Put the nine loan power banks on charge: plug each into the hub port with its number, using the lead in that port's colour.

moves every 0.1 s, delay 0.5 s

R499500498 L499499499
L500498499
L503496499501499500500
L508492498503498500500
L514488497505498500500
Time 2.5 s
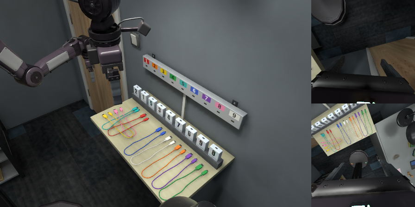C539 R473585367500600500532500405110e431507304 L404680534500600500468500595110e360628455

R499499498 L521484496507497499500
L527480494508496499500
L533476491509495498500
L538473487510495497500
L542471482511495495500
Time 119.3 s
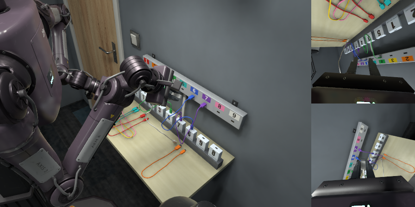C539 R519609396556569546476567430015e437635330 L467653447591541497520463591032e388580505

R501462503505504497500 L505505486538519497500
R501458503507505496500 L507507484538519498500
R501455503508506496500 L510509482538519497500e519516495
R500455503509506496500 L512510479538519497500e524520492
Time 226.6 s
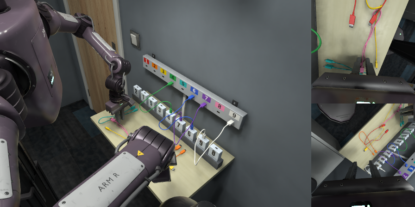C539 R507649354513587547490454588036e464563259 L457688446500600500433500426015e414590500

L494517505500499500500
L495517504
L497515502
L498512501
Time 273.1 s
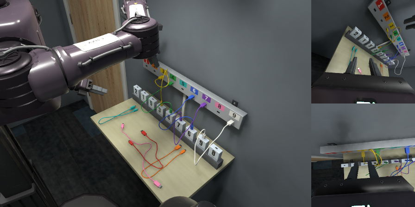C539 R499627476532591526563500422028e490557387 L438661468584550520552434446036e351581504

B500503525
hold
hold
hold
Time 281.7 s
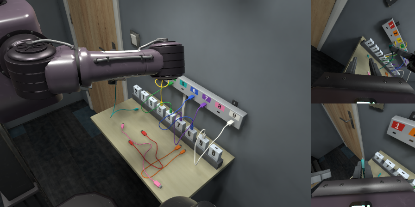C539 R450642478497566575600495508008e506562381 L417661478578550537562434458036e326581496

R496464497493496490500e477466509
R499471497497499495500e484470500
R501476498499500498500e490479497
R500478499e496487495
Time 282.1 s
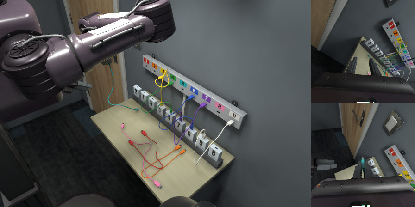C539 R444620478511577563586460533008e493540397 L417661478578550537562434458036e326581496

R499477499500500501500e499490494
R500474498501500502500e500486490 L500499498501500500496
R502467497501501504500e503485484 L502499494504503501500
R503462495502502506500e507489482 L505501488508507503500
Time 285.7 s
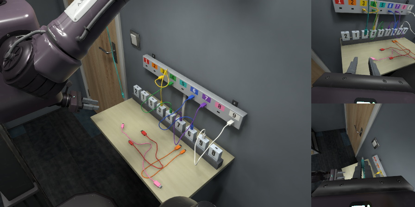C539 R446564476502580560589471535008e491514377 L431671454586544527530500405032e339605490

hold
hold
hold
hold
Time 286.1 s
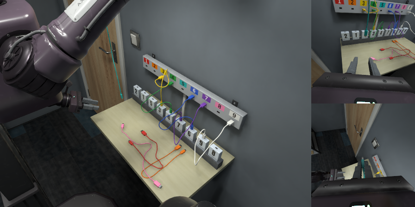C539 R446564476502580560589471535008e491514377 L431671454586544527530500405032e339605490

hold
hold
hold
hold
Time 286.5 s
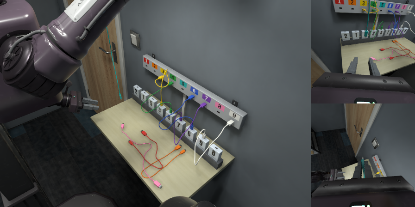C539 R446564476502580560589471535008e491514377 L431671454586544527530500405032e339605490

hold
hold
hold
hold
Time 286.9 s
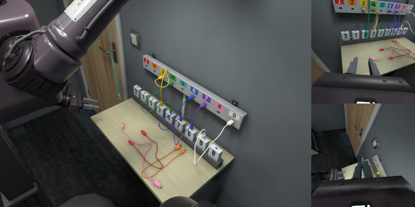C539 R446564476502580560589471535008e491514377 L431671454586544527530500405032e339605490

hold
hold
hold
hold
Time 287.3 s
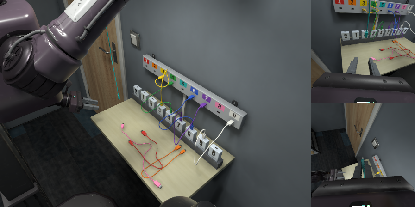C539 R446564476502580560589471535008e491514377 L431671454586544527530500405032e339605490

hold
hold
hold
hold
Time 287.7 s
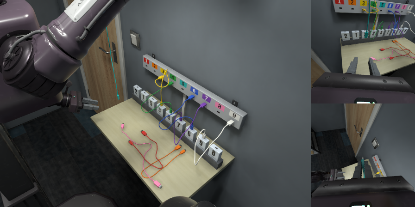C539 R446564476502580560589471535008e491514377 L431671454586544527530500405032e339605490

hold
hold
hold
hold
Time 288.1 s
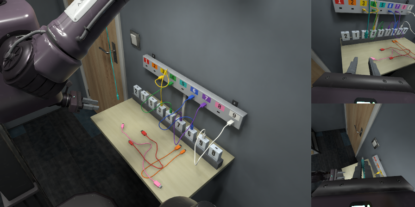C539 R446564476502580560589471535008e491514377 L431671454586544527530500405032e339605490

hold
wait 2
L507496500500501502500
L515492502500501505500
L525488505499500508500
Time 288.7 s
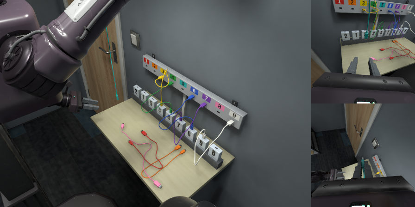C539 R446564476502580560589471535008e491514377 L431671454586544527530500405032e339605490

L532485506499501510500
L534484506499502509500
L532486506499501508500
L526490505
L519495504e513496506
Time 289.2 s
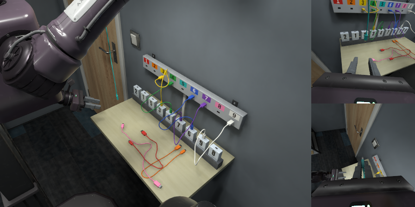C539 R446564476502580560589471535008e491514377 L435669455583548526530501405032e341604492

L510498502
L503499499
hold
hold
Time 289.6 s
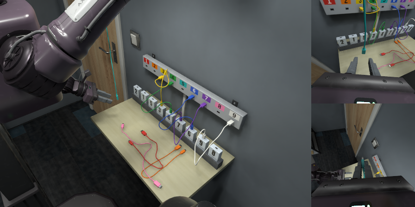C539 R446564476502580560589471535008e491514377 L450662459577559525528503404032e347602497

hold
hold
L502499499500499497500
L504499500500498495468
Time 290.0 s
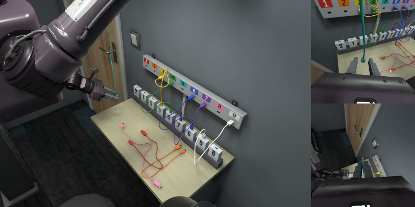C539 R446564476502580560589471535008e491514377 L454662460577559525528503404032e349601498

L503500499501499496500
hold
hold
hold
hold
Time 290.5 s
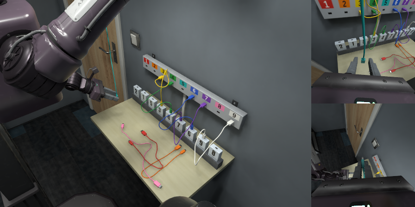C539 R446564476502580560589471535008e491514377 L454662460579556525530502405032e350602497

hold
hold
R507498496503503503500 L504493499499499501500
R515496493507507507500 L509488499499498503500
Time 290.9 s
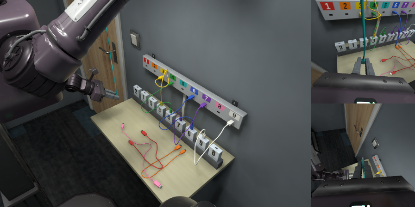C539 R446564476502580560589471535008e491514377 L455662460579555526530502405012e350603496

R526493490512511512500 L521487499498495507500
R534492488515514517500 L532487499497492509500
R542491486517515522500 L540482500497486509500
R545491485519516525500e528545443 L544480501496481508500
R546494484520515527500e520550438 L544487505497481503500
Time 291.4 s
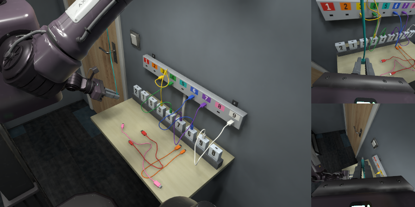C539 R449563475502577564592474529008e495517373 L456659461578557527531502405011e352603497

R545499484520513529500e511554436 L541499511499483499500
R544508485520511530500e501555437 L537511517501490497500
R545515486519510531500e491549442 L530521521502496496500
R545521486519507532500e485542450 L523526521503499495500e507508489
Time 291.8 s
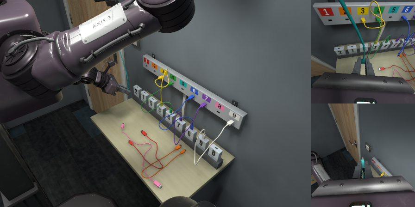C539 R467560470497558581600501503008e508533352 L474653461564568537549502413011e368610493

R544523486519504532500 L519524518503500496500e507503491
R546525484519503532500 L513520513502501497500e504504490
R546525484518501531500 L506518507e501506492
R540521485517498527500 L502509503
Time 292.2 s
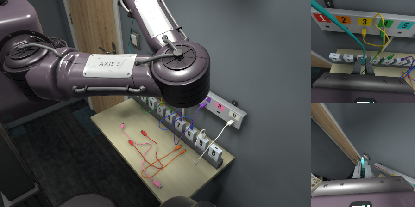C539 R488563463493529595588547492008e509555325 L491657468558566548563500423011e382616486

R533517488514497523500 L499503501
R523512492510498517500
R514508495507498511500
R506503497
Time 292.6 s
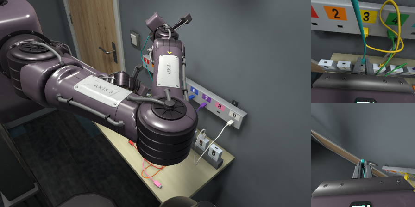C539 R508574456490498600555583507008e503567312 L498666474561562550563500423011e384617482

R500500499501500502500
hold
hold
hold
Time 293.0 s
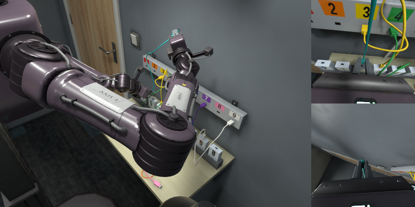C539 R520580452490479597531592523008e503574313 L498667474561562550563500422011e384618482

hold
R498499502
R497498503 L498499502
hold
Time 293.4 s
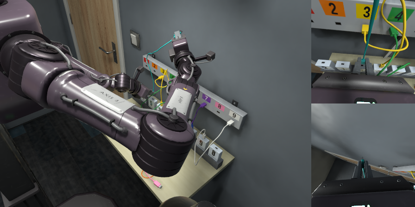C539 R521581451490478597529593524008e502574313 L498667474561562550563500422011e384618482

hold
R498499500
hold
L498500500
L498504499500500499500
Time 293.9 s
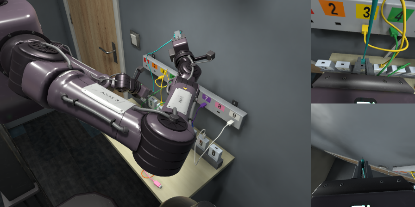C539 R521581452490478597529593524008e503574314 L498667475561562550563500422011e384618482

L497509499501500498500
L497508499
L498504500
hold
L498500500
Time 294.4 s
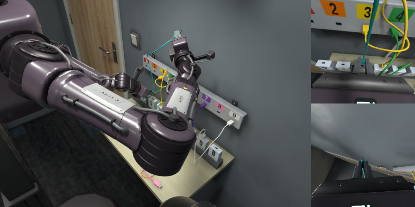C539 R521580452490478597529593524008e503574314 L498667475561562550563500422011e384618482

hold
hold
L499500501
L499502501
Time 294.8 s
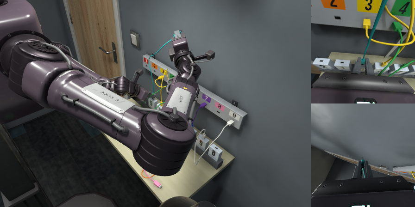C539 R520580452490478597529593524008e503574314 L497670474562560550563500422011e384618482

L498503501
L498503500
L498504500
L498506500
L498508500
L498509500
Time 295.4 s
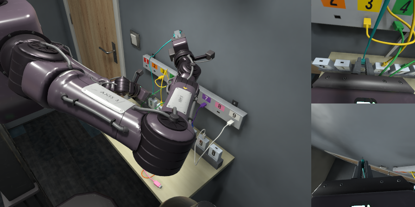C539 R520580452490478597529593524008e503574314 L497671475562560550563500422011e384618482

hold
L498506500
hold
hold
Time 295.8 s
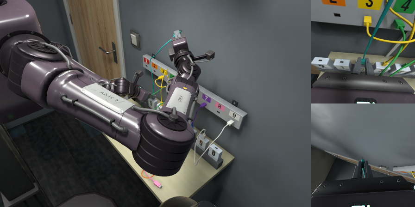C539 R520580452490478597529593524008e503574314 L497672475563560550563499422011e385618481

L498509500
L498511500
L497513500
L498514500
L498511501499500503500
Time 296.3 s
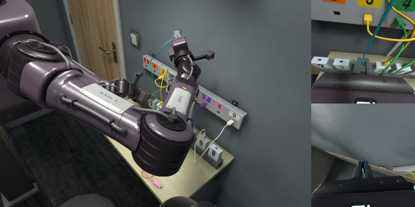C539 R520580452490478597529593524008e503574314 L497673475563559551563499422011e385618481

L498507501
L498505501
L498503500
hold
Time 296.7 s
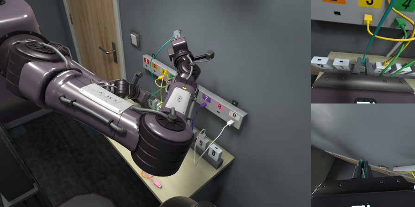C539 R520580452490478597529593524008e503574314 L497673475563558551563499423011e385618481

L497502499
hold
hold
L498502500500500501513
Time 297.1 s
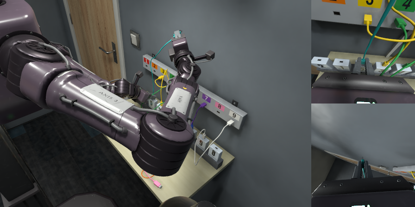C539 R521581452490478597529593524008e503575314 L498673475562559551563500423011e385618481

hold
hold
hold
L498498499
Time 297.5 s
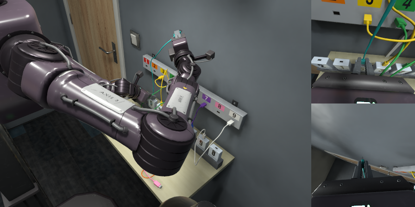C539 R520580452490478597529593524008e503574314 L498673475562560551563500423011e385618481

L493493496
L488487492
L483478487499500500500
L479470484498500502500
L476464482497500503500
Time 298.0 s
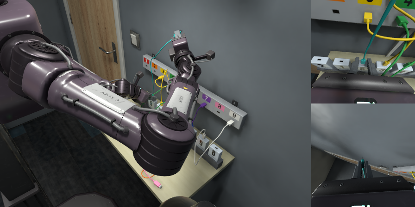C539 R521581452490478597529593524008e503574314 L498674475562560551563500423024e385618481

R498501500 L472462481496500503500
R498509500499499501500 L462468484494501501500
R498519500497499503500 L453478489492502498512
R498531500495500505500 L447492496490503493500e445491513
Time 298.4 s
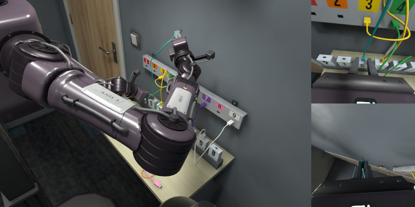C539 R520580452490478597529593524008e503574314 L492666470561561550563500423024e383615486

R498542499494500507500 L444504500490503489500e429488508
R498551498493499509500 L442509503490504488500
R499559498491500511500 L443510503492504488500
R500562498491500511500e501515512 L444511502494504489500
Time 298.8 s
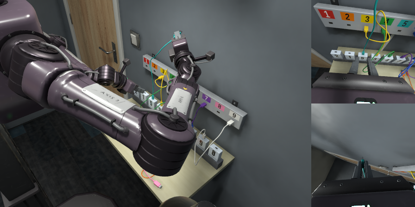C539 R521583452490479597528593523008e503575314 L478652463560566544562495422024e375609494

R501562498492501510500e502515514 L444510503496504489500
R502560498493501508500 L445509504498504489500
R501556499495501506500 L447509504499504489500
R501550500497500503500 L452507503500504491500
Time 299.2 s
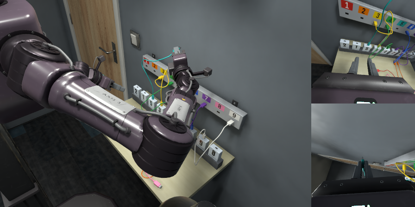C539 R521603452491488599516598514008e502581317 L454653464572562531555474421036e344599497

R502543501499500501500 L460505502501503492500
R505530504 L472504501501502494500
R507518505 L481503501501501496500
R505508504 L490501500
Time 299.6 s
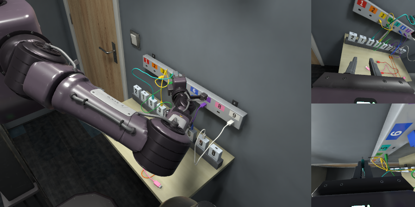C539 R521630451493498600502600502008e502589323 L430658465583551523545462420036e327583496

L497500499
hold
R500499498
hold
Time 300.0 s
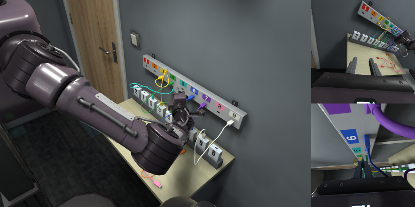C539 R522646452493499600500600501008e501596329 L415660466589542520538458418036e323579495

hold
hold
hold
L500500498
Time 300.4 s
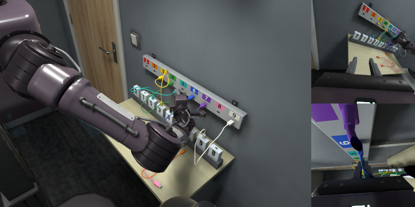C539 R524648453493499600500600501008e500598331 L413660466589541520537458417036e323579495

R500499498
hold
hold
hold
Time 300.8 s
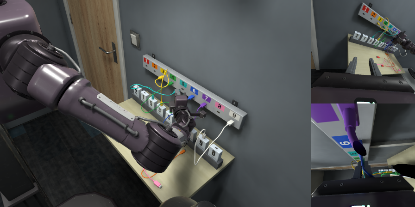C539 R524648453493499600500600501008e500598331 L413660466589541520537458417036e323579495

hold
R502500499499503500500
R505500500499505500500
R505499501500504500500e501499504
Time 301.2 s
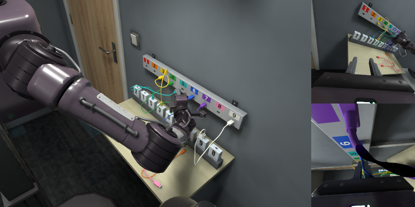C539 R524648453493499600500600501008e500598330 L413661466589541520537458417036e323579495

R502499502
R501499501
hold
hold
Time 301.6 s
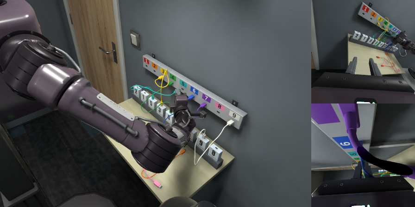C539 R525649453496500600500600500008e500598330 L413661466589541520537458417036e323579495

hold
hold
hold
R500499500
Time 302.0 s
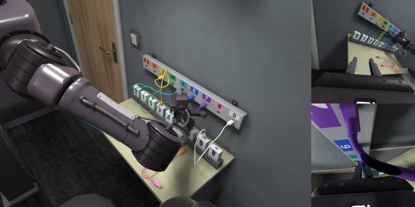C539 R526649454498500600500600500008e500598331 L413661466589541520537458417036e323579495

R501499501500499500500
R502499501
R502499502
R502499502
R504499503
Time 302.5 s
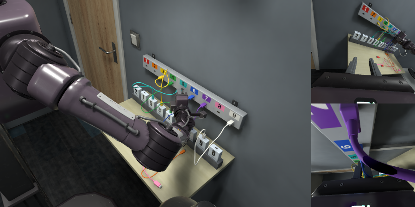C539 R526648454498500600500600500008e501598331 L413661466589541520537458417036e323579495

R506499504
R506499504
R506499504
hold
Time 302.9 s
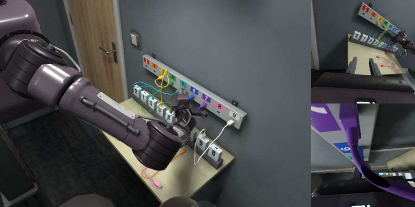C539 R527648455497500600500600500008e501598332 L413661466589541520537458417036e323579495

hold
hold
R507499505e498504502
R509499506e497505503
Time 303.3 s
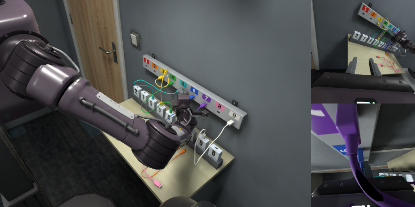C539 R528648455496500600500600500008e501599334 L413660466589541520537458417036e323579495

R510499507e498504504
Re499503504
R506499504
R503499501
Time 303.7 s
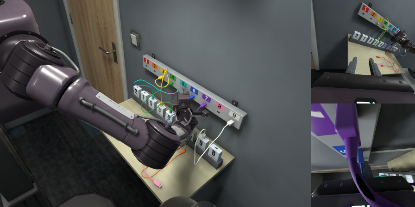C539 R528648455496500600500600500008e500599334 L413660466589541520537458417036e323579495

R501499499
R499499498
hold
hold
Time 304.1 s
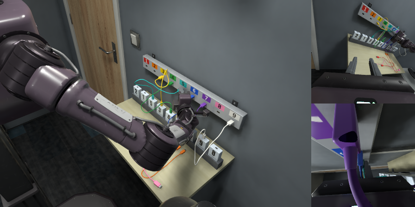C539 R529648456496500600499600500008e499601334 L413660465589541520537458417036e323579495

hold
hold
R499499498500500500513
hold
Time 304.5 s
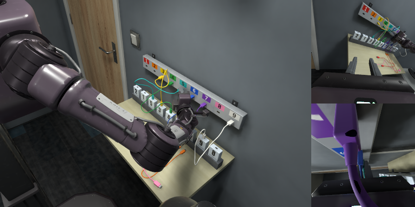C539 R529648456497500600500600500008e499600332 L413661466589541520537458417036e323579495

hold
hold
hold
hold
R499499499
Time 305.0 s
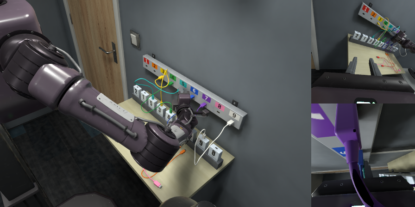C539 R529648456497500600500600500008e499600332 L413661466589541520537458417036e323579495

R499499493 L500500500
R499498486
R496492479
R493484477
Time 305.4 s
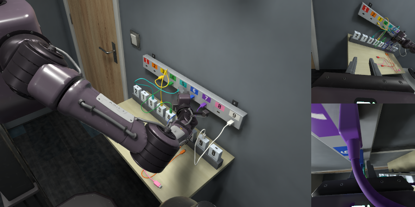C539 R528648455497500600500600500021e499600332 L413660466589541520537458417036e323579495

R491477481
R489475487
R491479493
R494485496
